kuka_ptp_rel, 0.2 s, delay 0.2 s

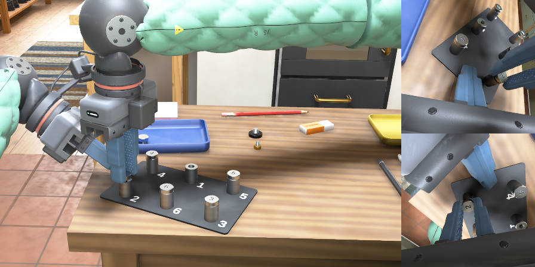R joints 88 38 -87 103 -92 92 -133, 765 -104 864, 0 0 -100, 31 -95 0, 17. L joints 68 10 -63 65 115 -102 -66, 804 -128 838, -65 -48 -59, -71 64 28, 0. Torso joints 523. Camera 234 258 1227, 65 -62 -43, -69 -73 1

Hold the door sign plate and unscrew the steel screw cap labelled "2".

R: PTP_REL {A1 0.02, A2 -0.02, A3 -0.02, A4 0.00, A5 -0.04, A6 0.04, A7 -0.22}
R: GRIP(29.5)
